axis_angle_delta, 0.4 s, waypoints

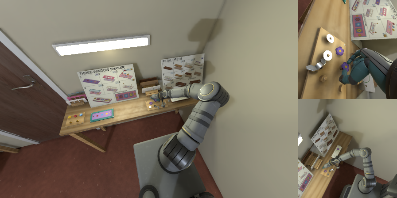R 515 -60 838, 24 -20 -95, 65 76 0, 12, tips 14 21 90, 14 55 92, 5 37 58. Base. Camera 12 138 1542, 59 -16 -79, -26 -96 0

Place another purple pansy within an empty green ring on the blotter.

position: 0.0 -0.3 1.7; rotation: 0.86 0.50 0.09 0.4; gripper: 1.0; thumb: 0.0 0.1 -0.1; index: 0.0 -0.4 -0.1; middle: 0.0 0.0 0.0
base: 0.0 0.0 0.0
